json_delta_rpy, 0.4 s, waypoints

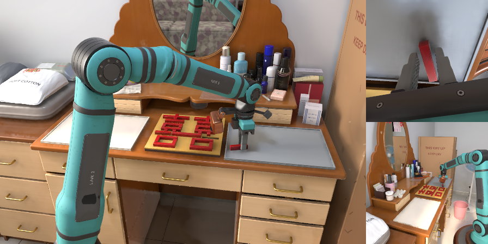R 511 -496 28, 0 0 -100, -97 -26 0, 26. Camera -554 -416 696, 87 12 -48, 13 -99 -2

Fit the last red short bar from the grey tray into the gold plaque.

{"arm": {"position": {"x": -0.1, "y": 0.0, "z": 0.3}, "grip": 0.00}}
